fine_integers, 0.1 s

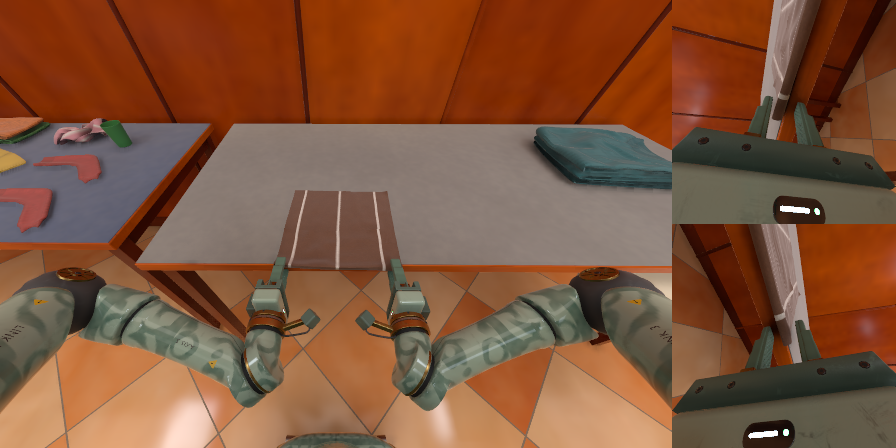R 483 -135 763, 99 -1 -17, 17 -1 99, 32. L 487 125 765, 99 -1 -16, -16 0 -99, 32. Base. Head 0 48. Camera 215 0 1219, 67 0 -74, 0 -100 0
48319,-13460,76269,13433,13226,11184,3199,48735,12479,76454,-13246,13318,-11406,3203,0,0,0,-6,8352

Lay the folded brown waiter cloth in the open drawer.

48570,-13443,76406,13438,13230,11180,2399,48881,12479,76603,-13258,13349,-11398,2403,12,0,0,-8,8350
